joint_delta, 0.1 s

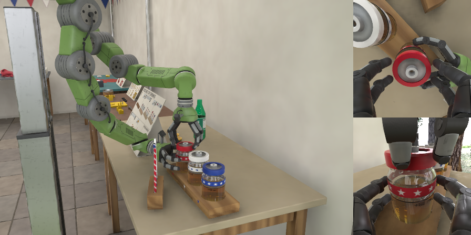R joints -33 -12 21 47 62 105 1, 432 -269 70, 54 -84 -10, -84 -54 0, 77, tips 19 -45 146, 18 47 147, -18 47 147, -18 -48 147. L joints -53 55 -10 45 145 109 154, 434 -272 142, 0 0 -100, -72 70 0, 71, tips 18 43 146, 18 -44 147, -18 -43 146, -18 44 147. Torso joints 837. Base. Camera 34 -1336 543, 31 92 -25, 94 -33 -1

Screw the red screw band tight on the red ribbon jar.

R500500500500500501500499t500495500i500495500m500495500r500505500 L500502497491508484508492t500496500i500505500m500505500r500495500 B500500500
